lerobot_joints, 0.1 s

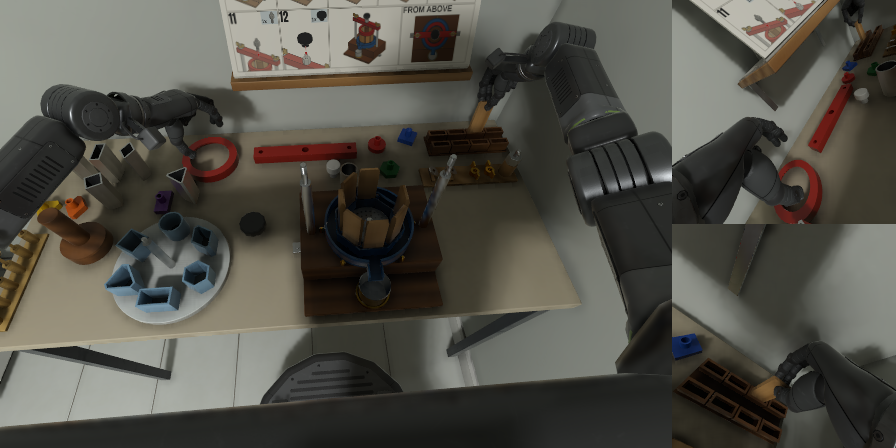R joints 66 28 -30 31 47 -55 -14, 693 -419 113, 0 0 -100, 100 1 0, 4, tips 15 39 124, 24 58 125, 7 57 125, -10 40 61, -21 39 55. L joints 49 47 -46 89 69 -47 -10, 588 229 151, 21 -15 -97, -79 56 -25, 70, tips 15 -4 124, 23 -89 125, 6 -89 125, -10 -41 65, -22 -39 59. Torso joints 309. Base. Head -4 57. Camera 77 -5 624, 51 -4 -86, -8 -100 0
{"right_j1.pos": 66.3, "right_j2.pos": 28.1, "right_j3.pos": -30.2, "right_j4.pos": 30.6, "right_j5.pos": 47.0, "right_j6.pos": -54.9, "right_j7.pos": -13.6, "right_grip.pos": 4, "right_thumb_x.pos": 15.1, "right_thumb_y.pos": 38.6, "right_thumb_z.pos": 124.0, "right_index_x.pos": 23.9, "right_index_y.pos": 58.0, "right_index_z.pos": 124.6, "right_middle_x.pos": 6.8, "right_middle_y.pos": 57.2, "right_middle_z.pos": 124.9, "right_ring_x.pos": -9.6, "right_ring_y.pos": 40.3, "right_ring_z.pos": 60.6, "right_little_x.pos": -20.5, "right_little_y.pos": 39.3, "right_little_z.pos": 54.6, "left_j1.pos": 48.8, "left_j2.pos": 47.3, "left_j3.pos": -45.8, "left_j4.pos": 88.6, "left_j5.pos": 69.5, "left_j6.pos": -46.7, "left_j7.pos": -9.6, "left_grip.pos": 73, "left_thumb_x.pos": 15.0, "left_thumb_y.pos": -4.1, "left_thumb_z.pos": 124.4, "left_index_x.pos": 23.4, "left_index_y.pos": -89.0, "left_index_z.pos": 125.3, "left_middle_x.pos": 6.1, "left_middle_y.pos": -89.1, "left_middle_z.pos": 125.2, "left_ring_x.pos": -9.6, "left_ring_y.pos": -40.5, "left_ring_z.pos": 65.5, "left_little_x.pos": -21.7, "left_little_y.pos": -39.4, "left_little_z.pos": 59.1, "t1.pos": 308.7, "forward.pos": 0.0, "left.pos": 0.0, "turn_left.pos": 0.0, "pan.pos": -4.3, "tilt.pos": 57.3}

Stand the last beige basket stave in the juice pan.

{"right_j1.pos": 66.2, "right_j2.pos": 28.6, "right_j3.pos": -30.2, "right_j4.pos": 31.9, "right_j5.pos": 46.9, "right_j6.pos": -55.7, "right_j7.pos": -12.9, "right_grip.pos": 0, "right_thumb_x.pos": 16.2, "right_thumb_y.pos": 54.5, "right_thumb_z.pos": 118.0, "right_index_x.pos": 22.5, "right_index_y.pos": 50.4, "right_index_z.pos": 121.7, "right_middle_x.pos": 5.5, "right_middle_y.pos": 48.9, "right_middle_z.pos": 121.1, "right_ring_x.pos": -9.6, "right_ring_y.pos": 40.4, "right_ring_z.pos": 58.3, "right_little_x.pos": -20.6, "right_little_y.pos": 39.3, "right_little_z.pos": 53.0, "left_j1.pos": 48.8, "left_j2.pos": 47.4, "left_j3.pos": -45.8, "left_j4.pos": 88.6, "left_j5.pos": 69.4, "left_j6.pos": -46.7, "left_j7.pos": -9.6, "left_grip.pos": 73, "left_thumb_x.pos": 15.1, "left_thumb_y.pos": -4.8, "left_thumb_z.pos": 124.3, "left_index_x.pos": 23.4, "left_index_y.pos": -88.9, "left_index_z.pos": 125.3, "left_middle_x.pos": 6.1, "left_middle_y.pos": -88.8, "left_middle_z.pos": 125.2, "left_ring_x.pos": -9.6, "left_ring_y.pos": -40.5, "left_ring_z.pos": 65.0, "left_little_x.pos": -21.5, "left_little_y.pos": -39.4, "left_little_z.pos": 59.1, "t1.pos": 308.7, "forward.pos": -0.1, "left.pos": -0.1, "turn_left.pos": 0.0, "pan.pos": -4.3, "tilt.pos": 57.3}
